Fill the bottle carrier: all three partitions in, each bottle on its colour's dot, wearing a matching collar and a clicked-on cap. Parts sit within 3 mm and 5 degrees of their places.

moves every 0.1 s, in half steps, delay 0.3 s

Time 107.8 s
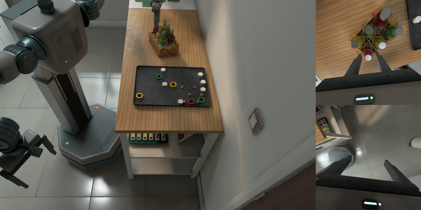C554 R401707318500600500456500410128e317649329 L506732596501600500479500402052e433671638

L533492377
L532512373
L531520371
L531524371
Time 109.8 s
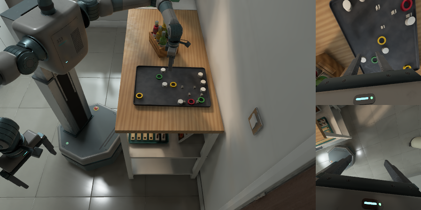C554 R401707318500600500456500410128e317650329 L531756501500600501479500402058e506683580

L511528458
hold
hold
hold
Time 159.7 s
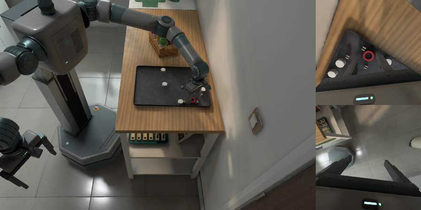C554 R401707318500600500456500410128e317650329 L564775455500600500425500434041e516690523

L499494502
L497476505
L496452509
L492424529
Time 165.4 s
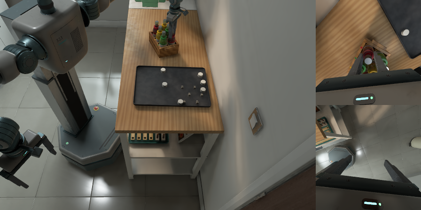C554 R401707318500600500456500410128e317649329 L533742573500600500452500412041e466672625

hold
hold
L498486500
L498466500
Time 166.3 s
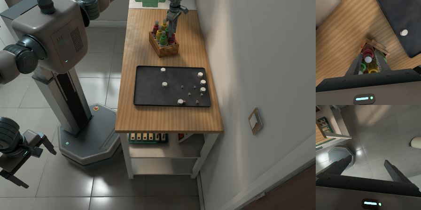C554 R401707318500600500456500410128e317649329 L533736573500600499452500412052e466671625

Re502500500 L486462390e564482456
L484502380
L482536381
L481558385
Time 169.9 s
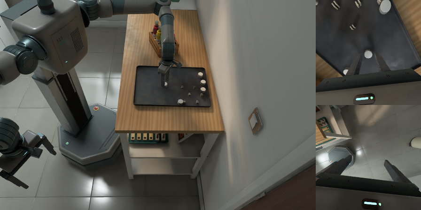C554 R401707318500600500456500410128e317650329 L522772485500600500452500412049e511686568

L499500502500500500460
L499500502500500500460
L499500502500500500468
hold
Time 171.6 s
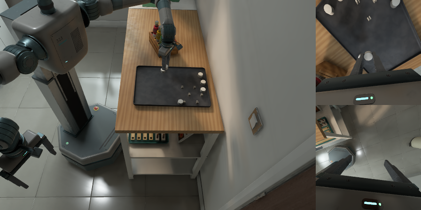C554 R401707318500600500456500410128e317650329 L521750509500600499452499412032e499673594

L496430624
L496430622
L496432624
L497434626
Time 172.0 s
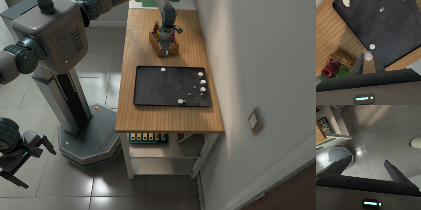C554 R401707318500600500456500410128e317649329 L521738529500600499452499412032e485670610

L497438628
L496442630
L496446630
L496446630502500500500
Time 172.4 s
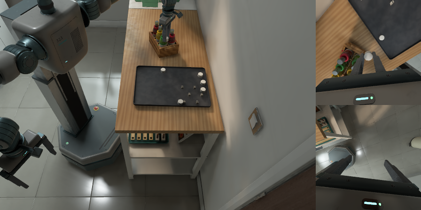C554 R401707318500600500456500410128e317649329 L521727550500600499452499412032e471670621

L496446630
L496450630e445512529
L496474632e444518525
Re502498500 L496502630e446520523
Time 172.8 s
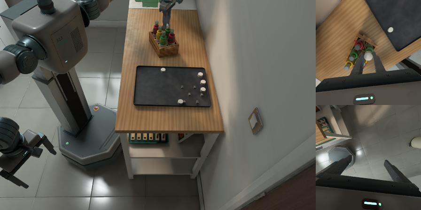C554 R401707318500600500456500410128e317649329 L521717575500600499452499413032e459670629

L498538612
L497564585
L498572552
L496560528
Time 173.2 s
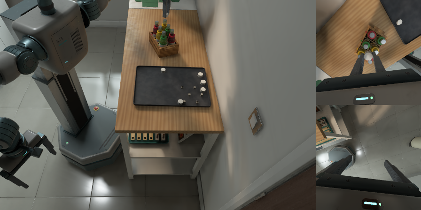C554 R401707318500600500456500410128e317649329 L521714594500600499452499412032e449673633

L498536511
hold
L498504500
hold
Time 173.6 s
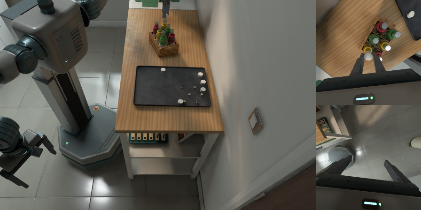C554 R401707318500600500456500410128e317649329 L521725602500600500452500413032e444674635

hold
hold
hold
L498498499
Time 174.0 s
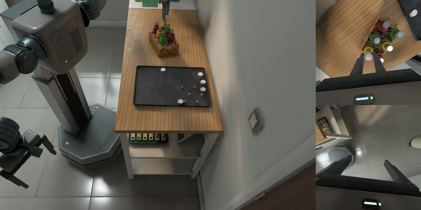C554 R401707318500600500456500410128e317649329 L521727602500600500452500412032e444674635

hold
L498498499
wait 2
L498510500
L498522500
L496532501
L496532501
L496528501
L498522500
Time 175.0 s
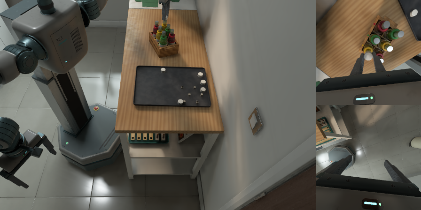C554 R401707318500600500456500410128e317649329 L521729602500600500452500412032e443674635

L498518500
L498522500
hold
hold
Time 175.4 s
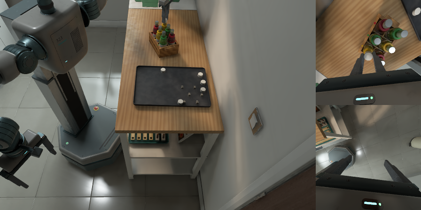C554 R400707318500600500456500410128e317649329 L521732602501600500452500412032e443674635

L499508502
L499496502e502506500
L499492502e502504500
L498488500e502504500
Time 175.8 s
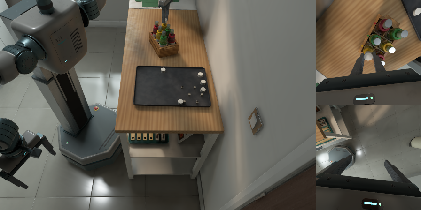C554 R400707318500600500456500410128e317649329 L521733602501600500452501412032e443674635

L496488501e505502497
hold
hold
hold
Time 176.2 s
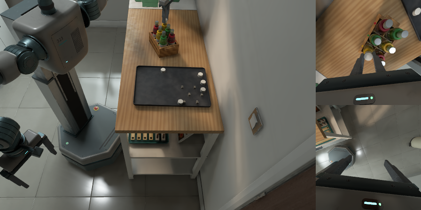C554 R401706318500600500456500410128e317649329 L521732602500600500452500412032e443675635

hold
hold
L500498502
L500502500
L498506500500500500511
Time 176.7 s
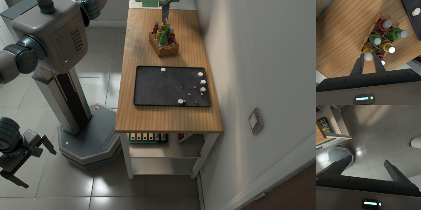C554 R401707318500600500456500410128e317649329 L521732602500600500452500412032e443675635

hold
hold
hold
L498496500
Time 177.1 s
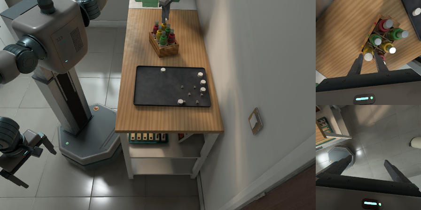C554 R401707318500600500456500410128e317649329 L521733602500600500452500412043e443675635

L498478500
L498456499500500500506
L499428486500502500500
L498410467500504500500
L497414437500510500500
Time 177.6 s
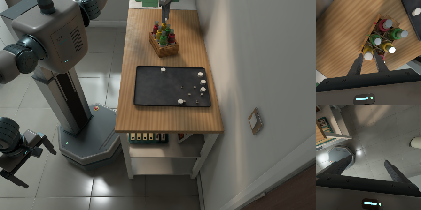C554 R401707318500600500456500410128e317649329 L521729602500600500452500412049e443675635

L495432411500514500500
L496468388500520500500
L496500378500524500500
L495526374500526502500
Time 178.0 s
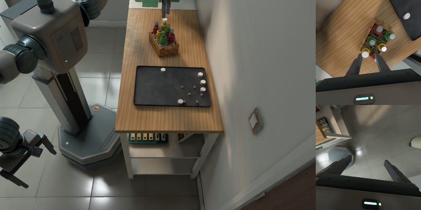C554 R401707318500600500456500410128e317649329 L521716592500600500447500415049e449673633

L495538374500528500500
L495544374498530500500
L495544376498532500500
L495546376498532500500
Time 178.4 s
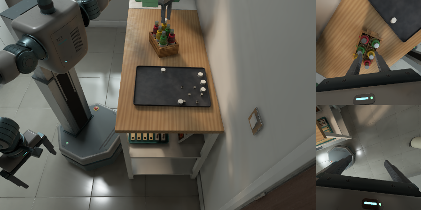C554 R401707318500600500456500410128e317649329 L521720570500600501434501425049e459671629

L494550378498530500500
L494566388498528500500
Re502500500 L495582400498524500500e564506450
Re500492502 L496596413498520500500e560510451
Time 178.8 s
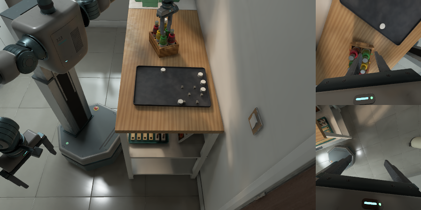C554 R401707318500600500456500410128e317649329 L520728550500600501422501438049e472670621

L497602418498518499500e558514449
L498604420498516499500
L496604421498514499500
L497598425498512499500
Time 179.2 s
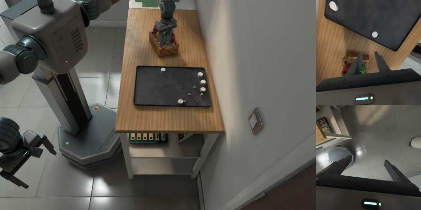C554 R401707318500600500456500410128e317649329 L520742536500600501416500446049e483671612

L496588431498510499500
L498570447498508500500
L497550462500506500500
L499528480
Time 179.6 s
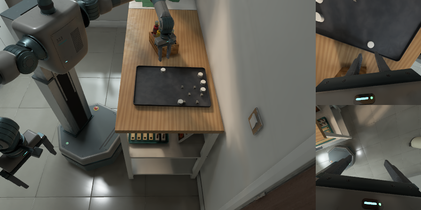C554 R401707318500600500456500410128e317649329 L519760522500600500411500454049e492676602

L498512490
hold
hold
hold
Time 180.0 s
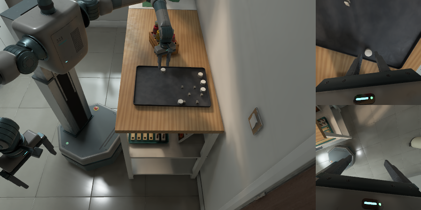C554 R401707318500600500456500410128e317649329 L519765518500600501411500455049e496679597

hold
hold
hold
L499498504
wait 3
L498520500
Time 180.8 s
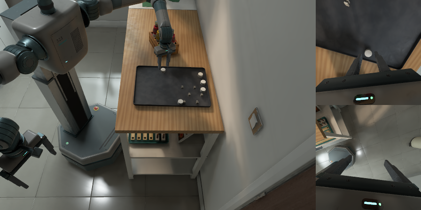C554 R401707318500600500456500410128e317649329 L519765518500600500411500455049e496679597

L498538500
L498550500
L500546502e505510495
L500532502498500499500
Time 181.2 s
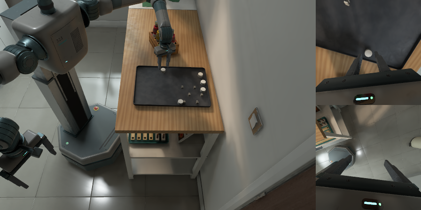C554 R401707318500600500456500410128e317649329 L519769518500600500411500455049e496680597

hold
hold
L499498502500500500460
L499498502500500500460
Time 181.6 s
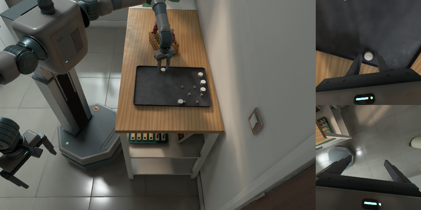C554 R401707318500600500456500410128e317649329 L519774518500600500411500455049e497682596

L499498502500500500460
L499500502500500500490
L499496502500500500490
L499478502500500500490
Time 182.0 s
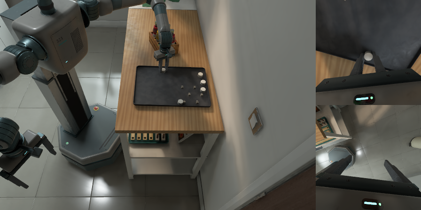C554 R401707318500600500456500410128e317649329 L519774518500600500411500455032e496682596

L497456505
L494428520
L490410537
L489398558
L486394571
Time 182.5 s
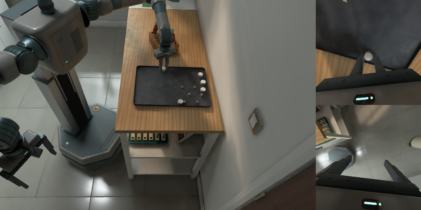C554 R401707318500600500456500410128e317649329 L519769519500600500411500455032e495680598

L485392577
L486390579
L485390577
L484392580
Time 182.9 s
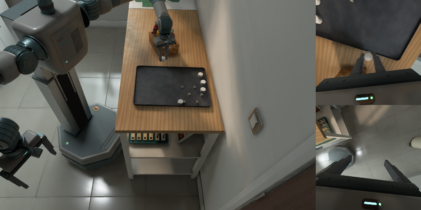C554 R401707318500600500456500410128e317649329 L517749531501600499411500455032e486674609

L481400587
L482410597
L480424607
L480432614
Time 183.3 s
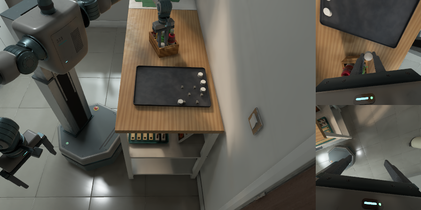C554 R401707318500600500456500410128e317649329 L515733542500600499411500455032e475671618

L479438618
L477440621
L478444622
Re500496500 L478450622e425520532
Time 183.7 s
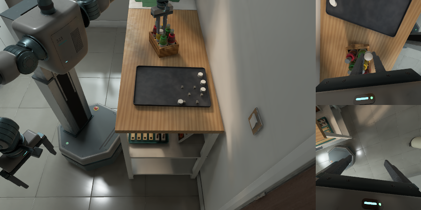C554 R401707318500600500456500410128e317649329 L512721561500600499411500455032e461671628

L478476622
L477508621e415516530
L481546601
L485566577
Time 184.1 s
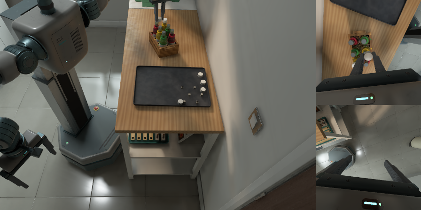C554 R401707318500600500456500410128e317648329 L509713581500600499411500455032e448674634

L491568547
L493556524
L496534509
hold
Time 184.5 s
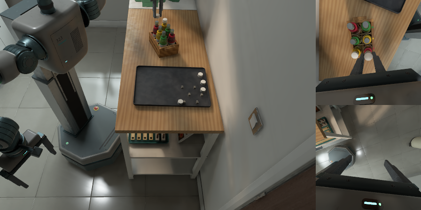C554 R401707318500600500456500410128e317648329 L506722595499600499411499455032e436675637

hold
hold
hold
L498512500
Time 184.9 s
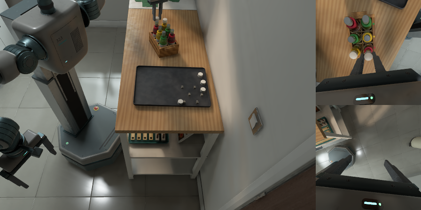C554 R401707318500600500456500410128e317648329 L506727597500600500411500455032e434675638

L500524500
L498532500
L498532500
L498528500
L498522500
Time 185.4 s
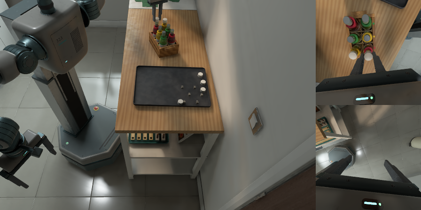C554 R401707318500600500456500410128e317648329 L506729597500600500411500455032e433675638

L498518500
L499522502
L499522502
L499520502
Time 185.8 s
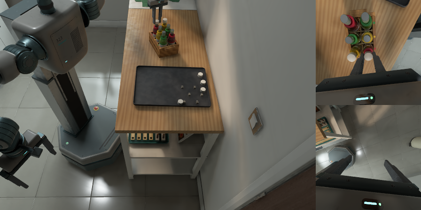C554 R400707318500600500456500410128e317648329 L506732596500600500411500455032e433674638

L499508502e500508500
L499496502
L499492502
L499488502
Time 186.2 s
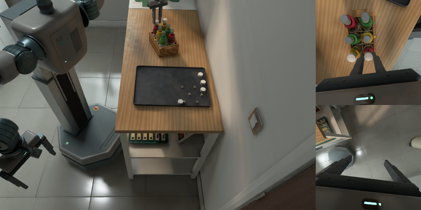C554 R400707318500600500456500410128e317648329 L506733596501600500411500455032e433675638

hold
hold
hold
hold
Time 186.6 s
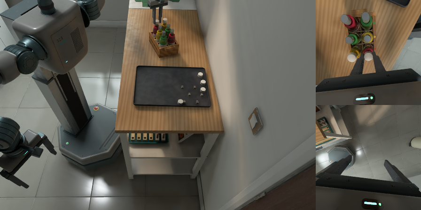C554 R401706318500600500456500410128e317648329 L506733597500600500411500455032e433675638

hold
hold
L498498499
L498502499
L498506499500500500511
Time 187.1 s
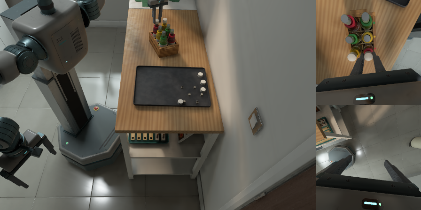C554 R401707318500600500456500410128e317648329 L506732597500600500411500455032e433675638

hold
hold
hold
L498496500
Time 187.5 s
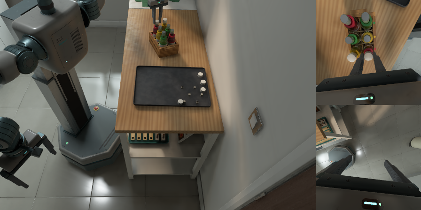C554 R401707318500600500456500410128e317648329 L506733596500600500411500455043e433675638

L498478500
L500454500500500500506
L508426490500504500500
L521408475500508500500
L543414449500518500500
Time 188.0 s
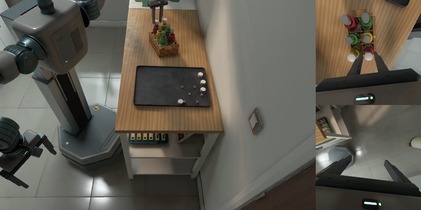C554 R401707318500600500456500410128e317648329 L506729596500600500411500455049e433675638

L563434428500528500500
L576474412500536500500
L581508409500542500500
L578532412500546500500
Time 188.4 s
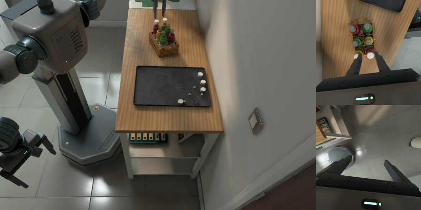C554 R401707318500600500456500410128e317648329 L514715588500600500406500466049e445672635

L574540415500548500500
L569540420500548498500
L568540422500546498500e580496448
L565538425500546498500e576496447
